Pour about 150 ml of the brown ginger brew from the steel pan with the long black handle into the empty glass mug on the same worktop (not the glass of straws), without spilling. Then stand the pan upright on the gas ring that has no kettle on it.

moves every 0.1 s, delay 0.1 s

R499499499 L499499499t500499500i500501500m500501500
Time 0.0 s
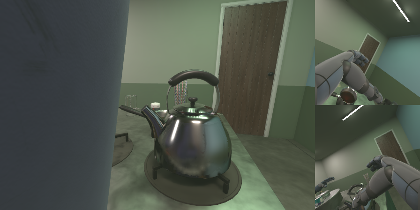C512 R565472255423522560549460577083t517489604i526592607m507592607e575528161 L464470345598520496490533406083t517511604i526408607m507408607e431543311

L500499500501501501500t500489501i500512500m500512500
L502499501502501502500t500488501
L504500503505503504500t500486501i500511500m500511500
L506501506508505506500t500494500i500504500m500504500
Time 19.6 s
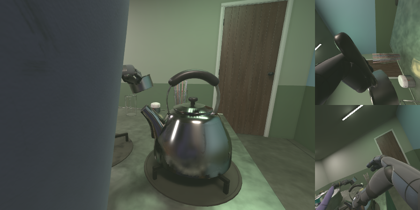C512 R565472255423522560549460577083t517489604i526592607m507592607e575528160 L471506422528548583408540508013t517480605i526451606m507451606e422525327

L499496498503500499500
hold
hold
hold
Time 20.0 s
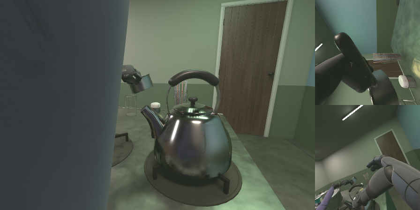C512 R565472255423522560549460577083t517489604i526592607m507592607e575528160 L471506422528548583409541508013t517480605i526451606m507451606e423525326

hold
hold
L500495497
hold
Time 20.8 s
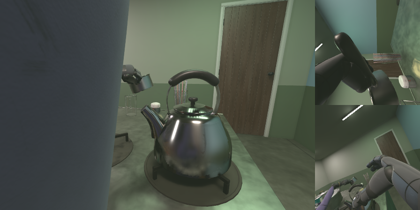C512 R565472255423522560549460577083t517489604i526592607m507592607e575528160 L471506422528548583409540508013t517480605i526451606m507451606e423525326

Lt498461482i500525483m500511496
hold
hold
hold
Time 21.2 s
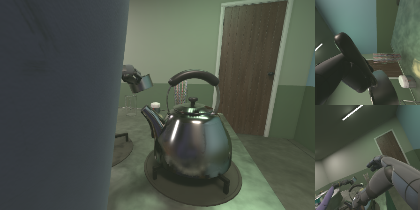C512 R565472255423522560549460577083t517489604i526592607m507592607e575528160 L471506422528548583409540508013t517480605i526451606m507451606e423525326

hold
hold
hold
hold
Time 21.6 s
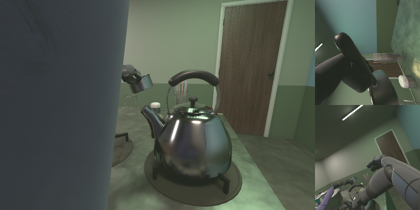C512 R565472255423522560549460577083t517489604i526592607m507592607e575528160 L471506422528548583409540508013t517480605i526451606m507451606e423525326

L499496498502500499500
L498496498502500498500
L498496498503500497500
L498497497503501497500
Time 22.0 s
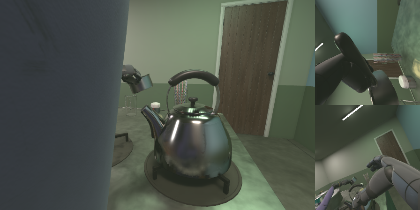C512 R565472255423522560549460577083t517489604i526592607m507592607e575528160 L470506422529548583410542507013t517480605i526451606m507451606e423525326

L498497497502501497500
L498497498502500497500
L498496498503500496500
L498496498503501496500
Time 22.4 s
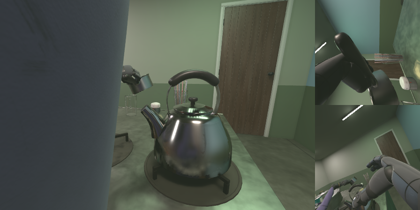C512 R565472255423522560549460577083t517489604i526592607m507592607e575528160 L470506422532547583411546508013t517480605i526451606m507451606e423526326

L498497497502501497500
L498498497502500497500
Lt497461481i500525482m500510496
L499496498503500498500
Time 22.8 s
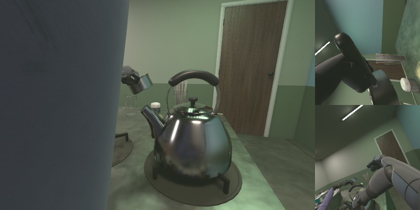C512 R565472255423522560549460577083t517489604i526592607m507592607e575528160 L469507422534545582414550508013t517480605i526451606m507451606e424528325

L499495498503500498500
L498496498502500498500
hold
hold
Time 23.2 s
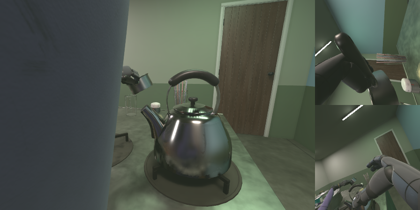C512 R565472255423522560549460577083t517489604i526592607m507592607e575528160 L469506422535545582415552508013t516480605i526451606m507451606e425528325

L500495498503500499500
hold
L499496497503500499500
hold
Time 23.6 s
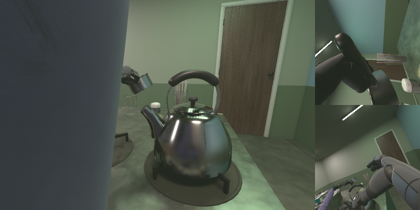C512 R565472255423522560549460577083t517489604i526592607m507592607e575528160 L469506422535544582415552508013t516480605i526451606m507451606e425528325

L499496498502500499500
hold
L499496498503500499500
L499495497503500499500
